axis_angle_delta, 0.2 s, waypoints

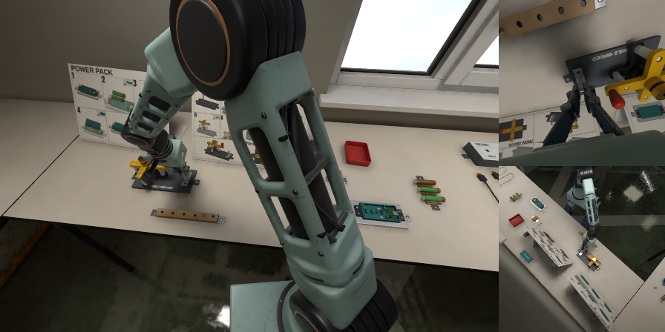R 465 327 869, 34 -4 -94, 17 99 1, 9. Base. Camera -3 130 1427, 65 -4 -76, -6 -100 0

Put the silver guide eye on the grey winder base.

position: 0.0 0.1 -0.1; gripper: 0.0
